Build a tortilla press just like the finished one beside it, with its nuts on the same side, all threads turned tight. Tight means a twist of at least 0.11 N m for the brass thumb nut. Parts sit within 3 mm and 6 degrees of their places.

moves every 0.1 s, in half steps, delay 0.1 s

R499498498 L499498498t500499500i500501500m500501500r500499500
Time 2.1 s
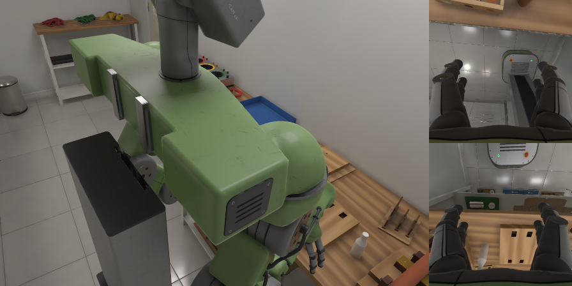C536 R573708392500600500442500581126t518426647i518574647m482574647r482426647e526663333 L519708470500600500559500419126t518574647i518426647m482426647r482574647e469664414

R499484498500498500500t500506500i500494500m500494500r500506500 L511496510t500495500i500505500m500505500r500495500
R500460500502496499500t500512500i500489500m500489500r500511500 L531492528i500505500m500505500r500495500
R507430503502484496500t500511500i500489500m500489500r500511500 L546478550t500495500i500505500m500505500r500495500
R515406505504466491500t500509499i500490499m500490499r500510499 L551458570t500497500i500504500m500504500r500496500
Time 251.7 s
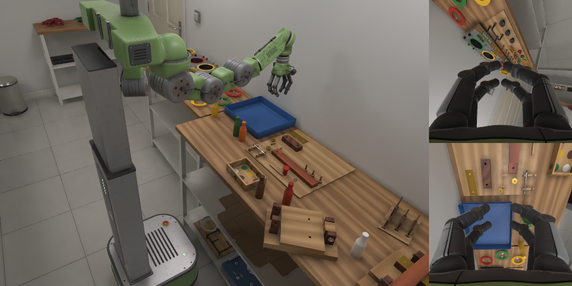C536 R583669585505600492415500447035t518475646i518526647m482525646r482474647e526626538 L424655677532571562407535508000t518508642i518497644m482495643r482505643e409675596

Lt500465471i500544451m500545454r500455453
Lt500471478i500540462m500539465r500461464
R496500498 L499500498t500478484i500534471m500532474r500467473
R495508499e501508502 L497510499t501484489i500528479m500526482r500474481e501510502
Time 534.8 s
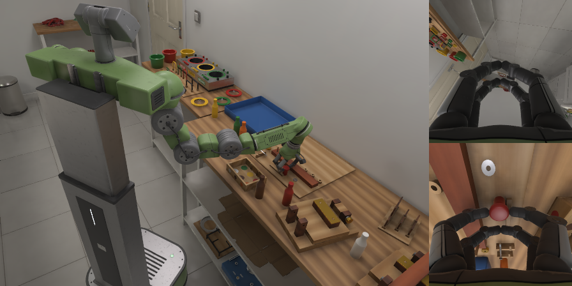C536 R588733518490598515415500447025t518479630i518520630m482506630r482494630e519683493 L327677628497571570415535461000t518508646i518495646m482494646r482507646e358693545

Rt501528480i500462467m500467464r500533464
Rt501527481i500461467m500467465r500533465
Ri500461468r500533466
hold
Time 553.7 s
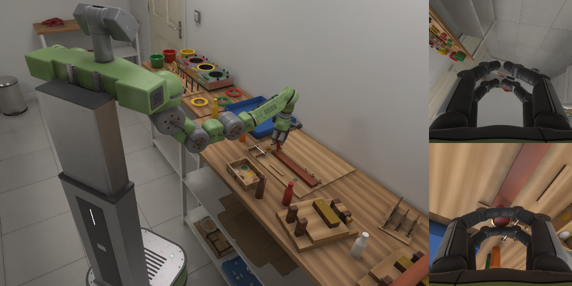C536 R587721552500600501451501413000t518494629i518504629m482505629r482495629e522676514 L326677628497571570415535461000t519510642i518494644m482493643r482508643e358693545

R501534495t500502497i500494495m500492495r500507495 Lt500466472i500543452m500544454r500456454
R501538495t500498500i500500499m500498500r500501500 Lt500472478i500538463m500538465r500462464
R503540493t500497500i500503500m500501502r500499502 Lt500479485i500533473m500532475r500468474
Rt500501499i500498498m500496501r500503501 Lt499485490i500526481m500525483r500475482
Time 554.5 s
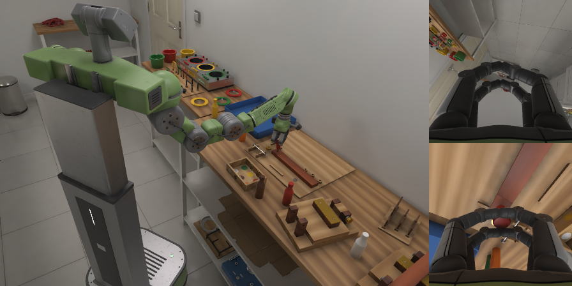C536 R587722552501600501451501413000t518494627i518505627m482507625r482495625e522676514 L326677627497571570415535461000t518507641i518496642m482495641r482506641e358693545

Rt501523480i500467467m500465471r500533472 Lt500505503r500505503
Rt501524480 Lt500498499i500504498m500504498r500496498
Rt499524479i500466465m500464470r500534471 Lt500477487i500531478m500530479r500470479
Ri500466465 Lt500464473i500546454m500546456r500454456
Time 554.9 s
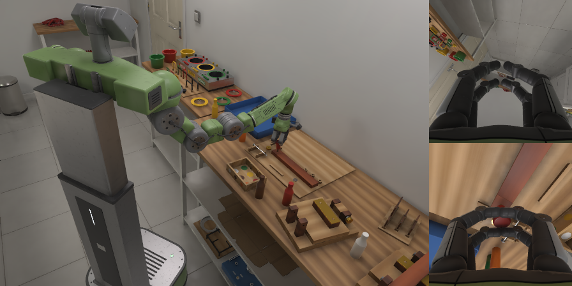C536 R587722552501600501451502413000t519495629i518505629m482507626r482495626e522676514 L326677627497571570415536461000t518508641i518497643m482495642r482506642e358693545

Rt499524478 Lt500466473i500542454m500543456r500456456
Rm500464469r500534470 Lt500473479i500538464m500537466r500462466
Rt500524477i500465463r500535469 Lt500479485i500532473m500531476r500468475
Lt500485490i500526481m500524483r500475483
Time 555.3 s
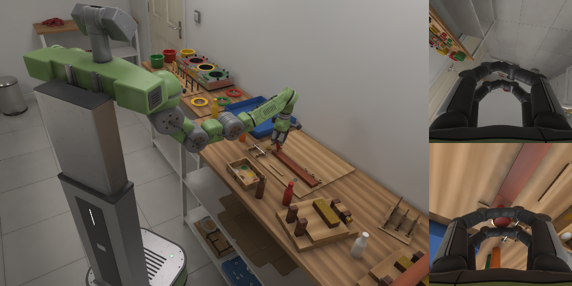C536 R587722552501600501451502413000t518496629i518505630m482507627r482495627e522676514 L326677627497571570415536461000t518505640i518496643m482496640r482505641e358693545

Rm500463468 Lt500491494i500518488m500517490r500483489
Lt500497498i500510494m500509495r500491495
Lt500502502i500501501m500501501r500499501
Lt500506504i500494504m500494504r500505504
Lr500505503
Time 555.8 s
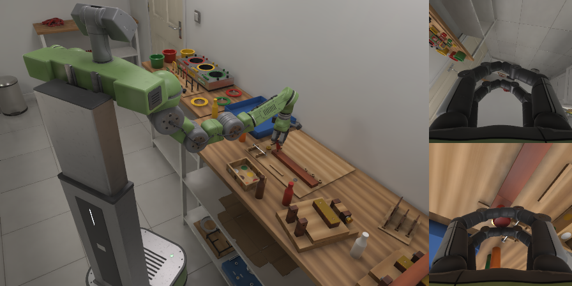C536 R587722552501600502451502413000t518496629i518505630m482507628r482496627e522676514 L326677627497571570415536461000t518509643i518495644m482493643r482508643e358693545

Lt500496497i500507496m500507496r500493496
Lt500476485i500533475m500532476r500468476
Lt500463471i500546451m500546454r500454454
Lt500467474i500542455m500543457r500457457
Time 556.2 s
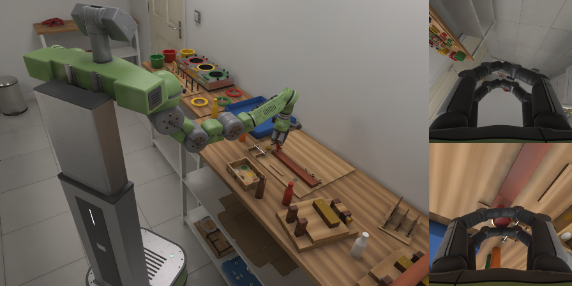C536 R587722552501600502451502413000t518496629i518505630m482507628r482496627e522676514 L326677627497571570415536461000t518507641i518497642m482496641r482505641e358693545

Lt500474480i500537465m500537468r500463468
Lt500480486i500532474m500530477r500469477
Lt500486491i500525482m500523484r500476484
Lt500492495i500517489m500516491r500483491
Lt500497499i500509496m500508497r500492497
Lt500503502i500500501m500500502r500500502
Lt500506504i500494504m500494504r500506504
Lt500505502i500495503
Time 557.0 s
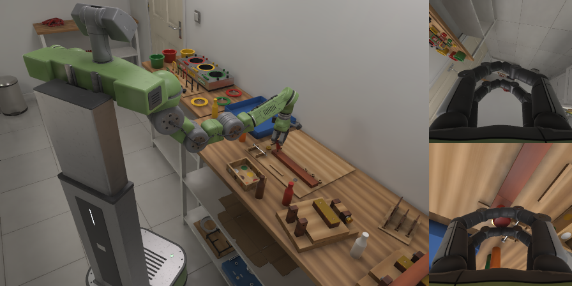C536 R587722552501600502451502413000t518496629i518505630m482507628r482496627e522676514 L326677627497571570415536461000t518509642i518495643m482494643r482507643e358693545

Lt500494498i500508496m500507496r500493496
Lt500475485i500534475m500533476r500467476
Lt500463472i500547452m500547454r500453454
hold
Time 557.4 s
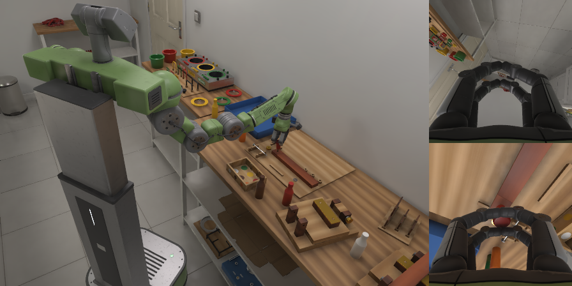C536 R587722552501600502451502413000t518496629i518505630m482507628r482496627e522676514 L326677627497571570415536461000t518506641i518497643m482496641r482505641e358693545

Lt500473480i500538464m500537467r500463467
Lt500479485i500533473m500530476r500469475
Lt500485490i500526481m500523483r500476483
Lt500491494i500518488m500516490r500483490
R505542492 Lt500497498i500510495m500508496r500491496
R507542491 Lt500503501i500500501m500500501r500500501
R508542490 Lt500506503i500494504m500494504r500506504
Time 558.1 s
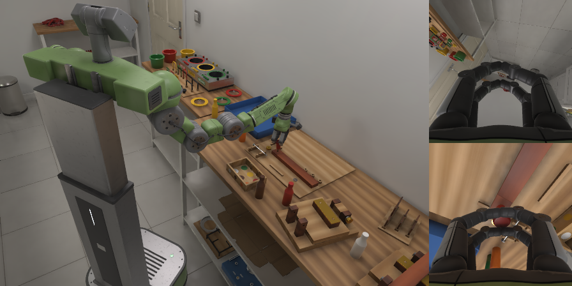C536 R587722552501600502451502413000t518496629i518505630m482507628r482496627e522676514 L326677627497571570415536461000t518507641i518496643m482495641r482506641e358693545

R509542492 Li500495503m500495503r500505503
Lt500494498i500508496m500507496r500493496
R507540491t501524477 Lt500475486i500534475m500533477r500467477
Lt500463472i500547451m500546454r500453454
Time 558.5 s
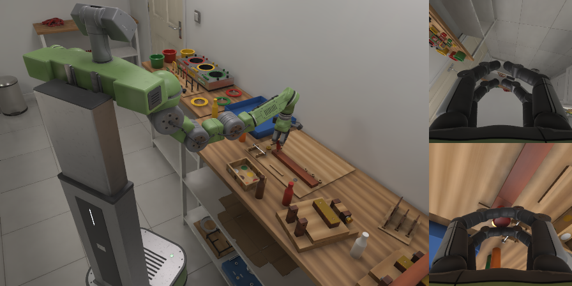C536 R588722552500600501451501413000t517496630i518505630m482506628r482496627e523676514 L326677627497571571415535461000t518508642i518496644m482494642r482506642e358693545

Rm500464466r500535467 Li500543454m500543457r500457457
Rm500464466 Lt500473479i500539464m500537467r500463466
Lt500479485i500533472m500530476r500469475
Lt500485490i500526481m500523484r500476483
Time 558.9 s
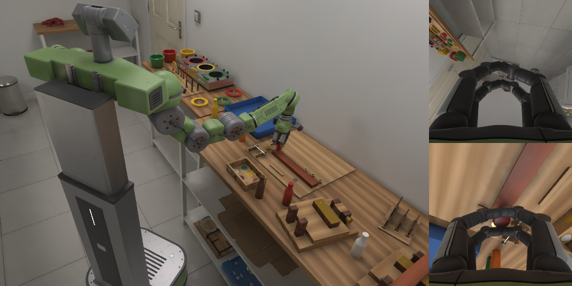C536 R588723551500600501451501413000t517496630i518505630m482506628r482496628e523676514 L326677628497571570415535461000t518505640i518496643m482496640r482505641e358693545

Lt500491494i500518488m500516490r500484490
Lt500498498i500510495m500508496r500491496
R501528495t501522479i500467466m500465469r500533470 Lt500503501i500501500m500500501r500500501
Rt501519482i500470472m500469474r500529475 Lt500506503i500495504m500494504r500505504
Rt501515486i500475477m500473480r500525480 Li500495503r500505503
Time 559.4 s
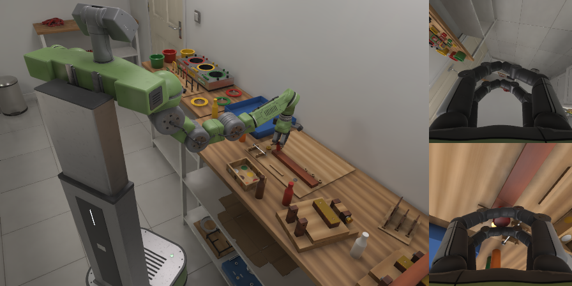C536 R588723552500600501451501413000t518496630i518505630m482506628r482496628e523676514 L326677628497571570415535461000t518510642i518495644m482493643r482508643e358693545

Rt501511489i500480483m500478485r500520485 Lm500497502
Rt500507492i500485488m500483490r500515490 Lt500482491i500524484m500525485r500475485
Rt500503496i500492494m500489495r500509495 Lt500466477i500544460m500544462r500456462
Rt500499499i500499498m500495499r500503499 Lt500463470i500545449m500546451r500454450
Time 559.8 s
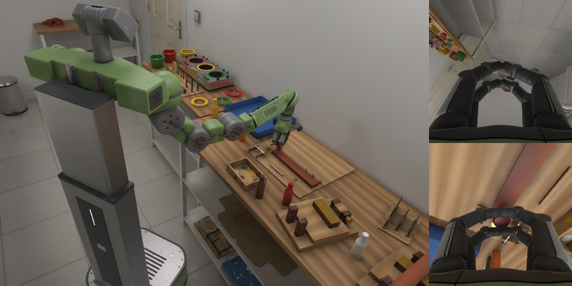C536 R588724552500600501451501413000t518494629i518504629m482506628r482495627e523676514 L326677628497571570415535461000t518507641i518497642m482496641r482505642e358693545

Rt500498500i500502500m500499501r500500501 Lt500471477i500539461m500539462r500460462
Rr500500502 Lt500477482i500534470m500533472r500466471
Rt500499500i500501500m500500502r500500502 Lt500483489i500528479m500526481r500473480
Rt500503498i500495497m500495499r500504499 Lt500490493i500521486m500519488r500480487
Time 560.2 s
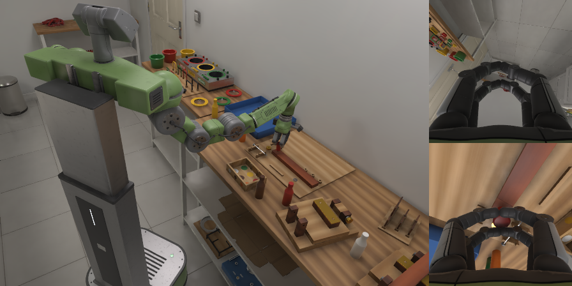C536 R588724552500600501451501413000t518491629i518506629m482506627r482495627e523677514 L326677628497571570415535461000t518505640i518496642m482496641r482505641e358693545

Rt500513490i500481484m500482487r500518487 Lt500495497i500513493m500511494r500488493
Rt500521481i500472470m500472473r500527473 Lt500501500i500504499m500503499r500496499
Rt500517485i500476476m500474477r500525478 Lt500506503i500494504m500494504r500505503
Rt500513489i500480482m500478483r500521484 Lr500505503
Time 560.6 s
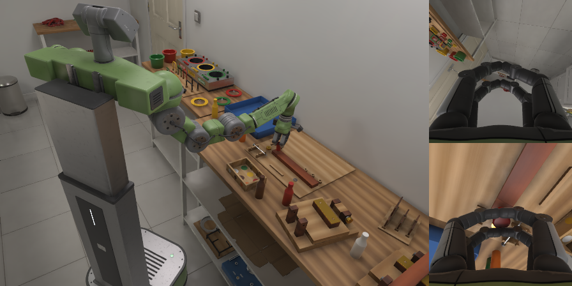C536 R588725551500600501451501413000t519494626i518504627m482506625r482494625e523677514 L327677628497571570415535461000t518509642i518496644m482494642r482507643e358693545

R500526496t499509493i500484487m500483489r500516490
R500532496t499504496i500490492m500488494r500511494 Lt500485494i500520488m500520489r500480489
R499540494t500501498i500496496m500493498r500506498 Lt500468480i500541464m500541466r500459467
R500546493t501497501i500502501m500499503r500500503 Lt500463470i500546448m500547450r500454451
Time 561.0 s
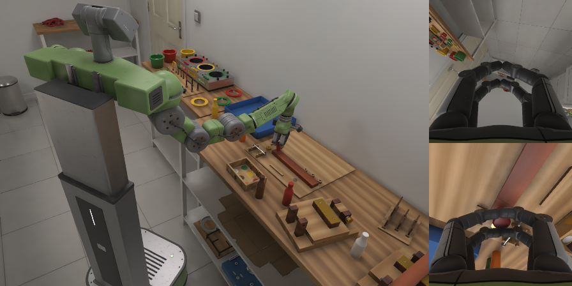C536 R588725552500600501451501413000t518493626i518504626m482506624r482494624e522677514 L326677627497571570415535461000t518507642i518497643m482495642r482505642e358693545

R500550493t501496503i500505503m500502505r500497505 Lt500469475i500541458m500541459r500459460
R501550495 Lt500476481i500535468m500535470r500465470
R501542495t500503499i500496498m500498502r500502502 Lt500482487i500529476m500528478r500472479
Rt500515490i500479485m500485492r500515492 Lt500488492i500522484m500521485r500479486
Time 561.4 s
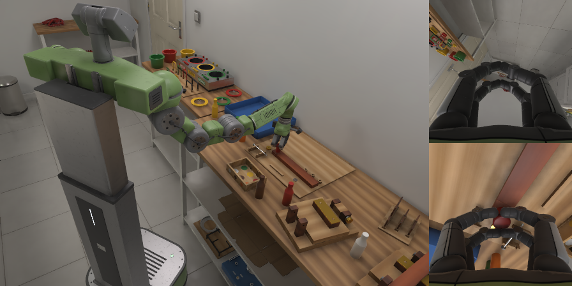C536 R588728551500600501451501413002t519490629i518507628m482506623r482494623e522679514 L326677627497571570415535461000t518505640i518496642m482496641r482505641e358693545

Rt500524481i500469470m500475479r500525480 Lt500494496i500514491m500513492r500487492
Rt500521482i500471470m500473477r500526478 Lt500499500i500506498m500505498r500495498
Rt500517486i500474476m500476484r500523485 Lt500505503i500496503m500496503r500504503
Rt500513489i500478481m500480490r500519491 Lt500506503i500495504m500495504r500506504
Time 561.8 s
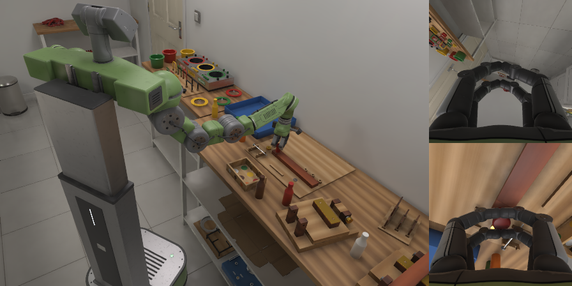C536 R588728551500600501451501413000t518495627i518505627m482507621r482494621e522679514 L326677627497571570415535461000t518509642i518494644m482493643r482507643e358693545

Rt500509492i500483486m500484494r500515495
Rt500505495i500488491m500488498r500511499 Lt500487494i500519489m500519489r500481490
Rt500501498i500494496m500493502r500506502 Lt500469480i500541465m500541466r500459467
Rt500497501i500501500m500499505r500501505 Lt500463470i500546448m500546450r500453450
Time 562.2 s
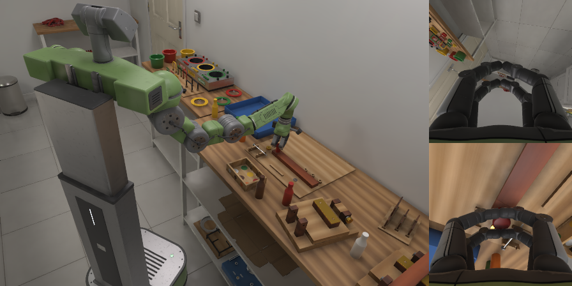C536 R588728551500600501451501413000t518493627i518504627m482507623r482494622e522679514 L326677627497571570415535461000t518507641i518497643m482495642r482505642e358693545

Rt500495503i500505503m500503507r500497507 Lt500470476i500540459m500540461r500459460
Rt500496502 Lt500476483i500535469m500534472r500466471
Rt500504499i500495498m500497503r500503503 Lt500483488i500529477m500527480r500472479
Rt500516489i500478483m500484492r500515492 Lt500489493i500521485m500520487r500480486
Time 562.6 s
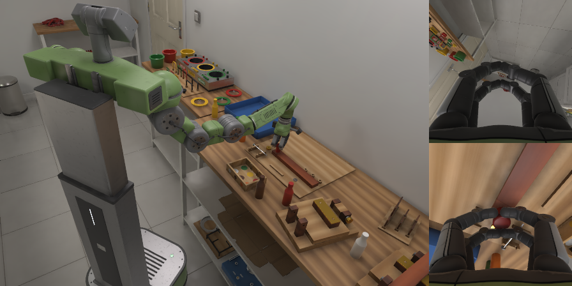C536 R588728551500600501451501413002t518490629i518507629m482507623r482494622e522679514 L326677627497571570415535461000t518505640i518496643m482496641r482505641e358693545

Rt500524480i500468468m500474479r500525480 Lt500494497i500514492m500512493r500487493
Ri500472470m500474478r500526479 Lt500499500i500505498m500504499r500496498
Rt500517486i500475477m500477485r500522486 Lt500506503i500495503m500495503r500505503
Rt500513490i500479482m500480491r500519492 Li500495503m500495503r500505503
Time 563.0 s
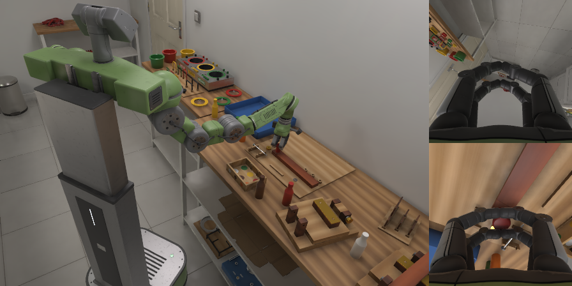C536 R588728551500600501451501413000t519495627i518505627m482507621r482494621e522679514 L326677627497571570415535461000t518509642i518495643m482494642r482507642e358693545

Rt499509493i500484487m500484495r500515496
Rt499504496i500489492m500489499r500510500 Lt500489496i500515492m500514493r500485493
Rt499501498i500495496m500494502r500505502 Lt500472483i500537470m500537472r500462472
Rt500497501i500501500m500499505r500500506 Lt500462469i500547448m500547450r500453450
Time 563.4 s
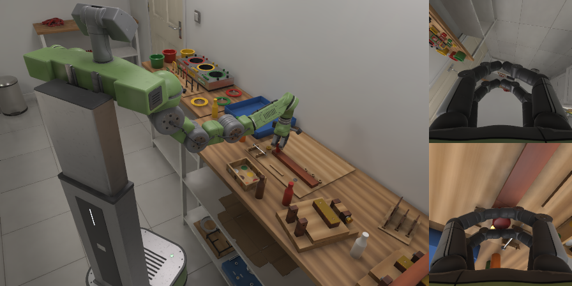C536 R588728551500600501451501413000t518493627i518504627m482507622r482494622e522679514 L326677627497571570415535461000t518506641i518497642m482496641r482505642e358693545

Rt500496502i500505503m500502507r500497507 Lt500468474i500542456m500542458r500458458
Lt500474481i500537467m500536469r500464468
R499532494t500501500i500500499m500500505r500500505 Lt500480487i500531476m500529478r500470477
R498516497t500513491i500482485m500486494r500513494 Lt500486491i500524483m500522485r500477484
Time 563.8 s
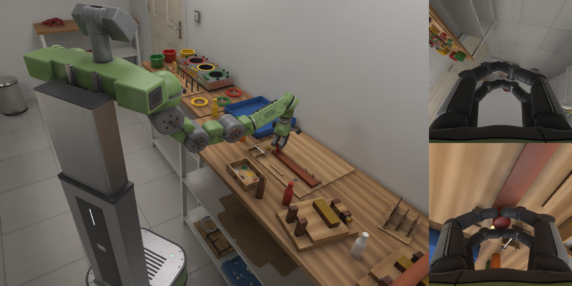C536 R588728551500600501451501413002t518490628i518508629m482506623r482494623e522679514 L326677627497571570415535461000t518505640i518497642m482496640r482505641e358693545

R496500498t500522482i500470471m500476481r500524482 Lt500492495i500516490m500515491r500485491
R495482499t500521482i500471471m500473475r500527476 Lt500498499i500508497m500507498r500493497
R493466500t500517487i500475477m500476479r500524480 Lt500504502i500498502m500498502r500502502
R495458499t500513490i500479482m500479484r500520485 Lt500506503i500494504m500494504r500505504
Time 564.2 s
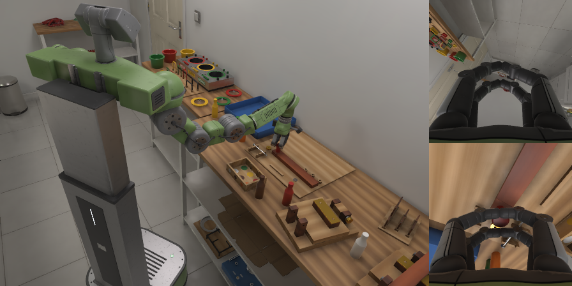C536 R587724552499600500451500413000t519494626i518505627m482506625r482494624e522677514 L328677628496571570415535461000t518508642i518496643m482494642r482507642e358693545

R495468499t500494504i500506504m500509506r500490506 Lr500504503
R496484498m500508506r500491506 Lt500489495i500516491m500516491r500484491
R499496498i500507504m500508505 Lt500470481i500539467m500539469r500461468
Rt500498501i500503502m500504502 Lt500461469i500547447m500547449r500453449
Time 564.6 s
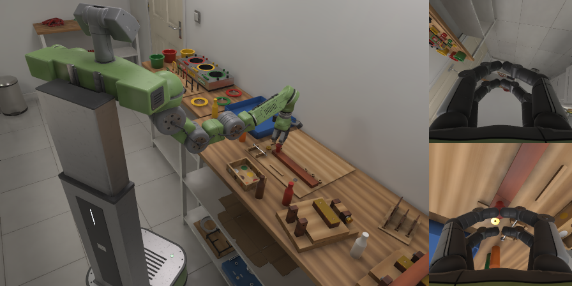C536 R587720551500600500451500413004t519489630i518509630m482513630r482487630e522675514 L327677628497571570415535461000t518507642i518497643m482495642r482505642e358693545

Rt500501501r500499501 Lt500468475i500542457m500541459r500459459
Rm500499500 Lt500474481i500536467m500535470r500464469
Rt500500499i500499498m500499498r500501498 Lt500480487i500531476m500529479r500471478
Rt500511491i500482486m500482487r500518487 Lt500486491i500524483m500521485r500478485
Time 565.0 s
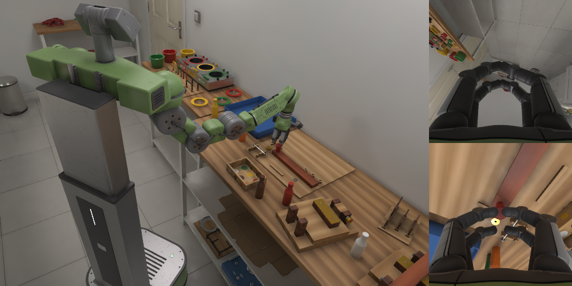C536 R587720551500600500451500413003t519490630i518509629m482512629r482487629e522675514 L327677628497571570415535461000t518505641i518496643m482496640r482505641e358693545

Rt500520482i500471472m500471473r500530473 Lt500493495i500516490m500514492r500486491
Rt500522480i500470470m500470471r500530471 Lt500499499i500507497m500505498r500494498
Rt500517487i500475477m500477482r500523481 Lt500504502i500497502m500497503r500503502
Rt500513490i500479482m500481486r500519486 Lt500505503i500494504m500494504r500505504
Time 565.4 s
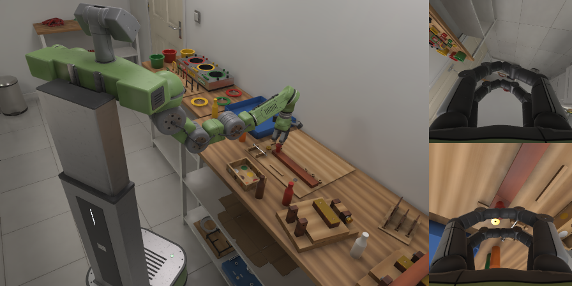C536 R587720552500600500451500413000t518495626i518505626m482505624r482494624e522675514 L327677628497571570415535461000t518509642i518496643m482494642r482507642e358693545

Rt501510492i500481486m500484490r500517490 Li500495503
Rt501507495i500484490m500487494r500514493 Lt500487493i500518488m500518489r500481489
Rt499505497i500490494m500492497r500508496 Lt500469480i500541465m500541467r500459467
Rt499501499i500497498m500497499r500503499 Lt500463469i500546448m500546450r500454450
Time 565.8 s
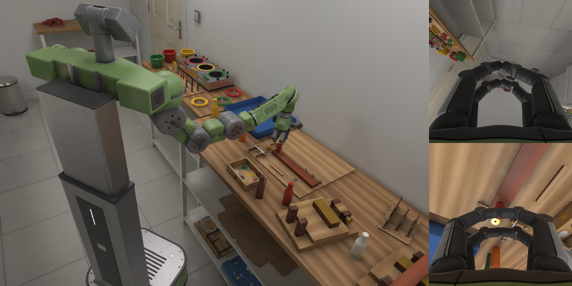C536 R587720552500600500451500413000t519494627i518504627m482505626r482494627e522675514 L327677628497571570415535461000t518507641i518497642m482495641r482505642e358693545

Rt500497502i500503502m500504502r500496502 Lt500470476i500540459m500541461r500459460
Rt500496502i500504502m500505503r500495502 Lt500476482i500535469m500534471r500465470
Rr500496502 Lt500482487i500529477m500528479r500471478
Rt500500501i500501501m500502501r500498501 Lt500488492i500522484m500520486r500479485
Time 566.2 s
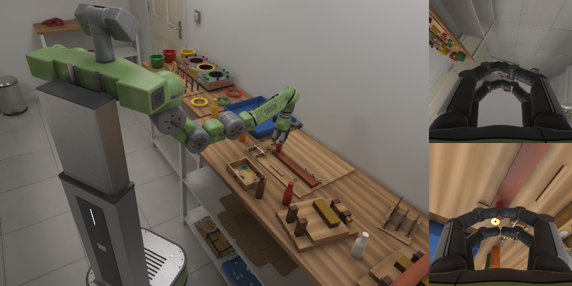C536 R587720552500600500451500413002t518490629i518508629m482509629r482490628e522675514 L327677628497571570415535461000t518505640i518496642m482496640r482505641e358693545

Rt500511493i500485490m500486490r500515491 Lt500494496i500514492m500513493r500486492
Rt500521484i500472476m500473477r500528477 Lt500499500i500506498m500505498r500495498
Rt500523479i500469467m500469469r500531469 Lt500505503i500496503m500496503r500504503
Rt500518485i500474475m500474478r500525478 Lt500506503i500495504m500494504r500505504
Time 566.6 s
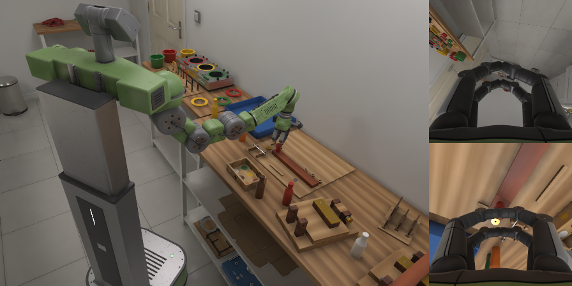C536 R587720552500600500451500413000t518495627i518505627m482505626r482494626e522675514 L327677628497571570415535461000t518508642i518495643m482494642r482507642e358693545

Rt500514488i500477480m500479483r500521483 Lm500495503r500504502
Rt500493504i500506504m500505504r500495504 Lt500501501i500499501m500499501r500501501
Rt500487509i500515512m500512510r500487512 Lt500498501i500502500m500502500r500498500
Rt500464520i500538521m500536521r500465521 Lt500496501i500503499m500503500r500497500
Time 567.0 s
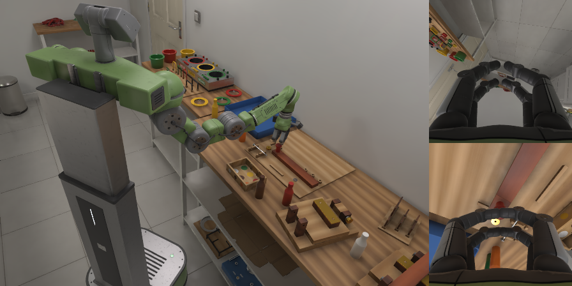C536 R587720552500600500451500413003t518489631i518509631m482508630r482491630e522675514 L327677628497571570415535461003t518512644i518492646m482491644r482510645e358693545

Rt500449519i500556519m500553520r500448519 Lt500496501i500503499m500504500r500496500
Rt501446509i500553508m500557509r500444508 Li500503499
Rt501464500i500538499m500538500 Lt500498500m500503500r500497500
Rt500482496i500518496m500519496 Lt500498500
